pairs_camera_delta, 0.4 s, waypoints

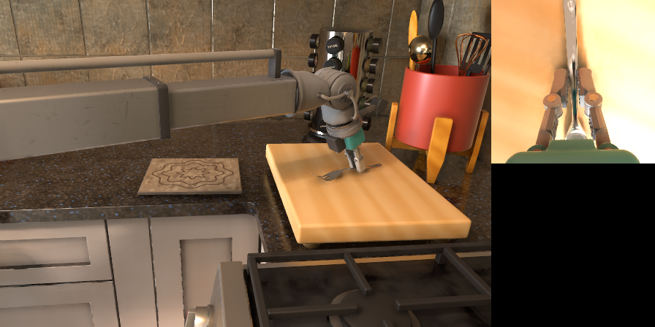R 238 2 843, 39 73 56, 49 35 -80, 8. Camera 1309, 2 -92 -38

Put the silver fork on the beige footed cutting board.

position x=+0 y=+0 z=+0 rotation rx=+0.1 ry=+0.1 rz=-0.1 grip=+40
